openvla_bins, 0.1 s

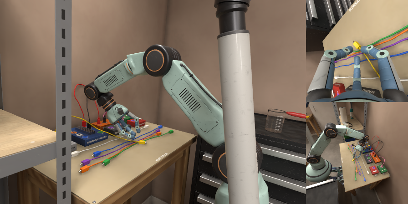R -83 137 898, 64 76 10, -76 63 16, 23, tips 0 -20 147, 17 9 147, -17 10 147. Base. Camera 356, 8 -98 -19

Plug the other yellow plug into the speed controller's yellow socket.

133 130 128 128 130 128 41 128 128 128 128 128 128 128 128 128 128 128 128
